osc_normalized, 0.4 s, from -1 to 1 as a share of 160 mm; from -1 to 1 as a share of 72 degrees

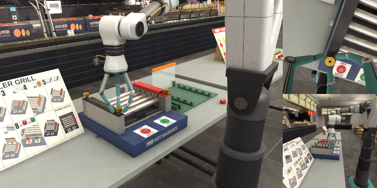R 437 36 940, -1 0 -100, -33 -95 0, 32, tips 0 -23 200, 20 11 199, -19 11 199. Base. Camera -140 641 1326, 57 -73 -37, -80 -61 -2

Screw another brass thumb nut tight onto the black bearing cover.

[0.000, 0.000, 0.000, -0.001, 0.000, 0.021, 0.63, 0.000, 0.000, 0.000, 0.000, 0.000, 0.000, 0.000, 0.000, 0.000, 0.000, 0.000, 0.000]
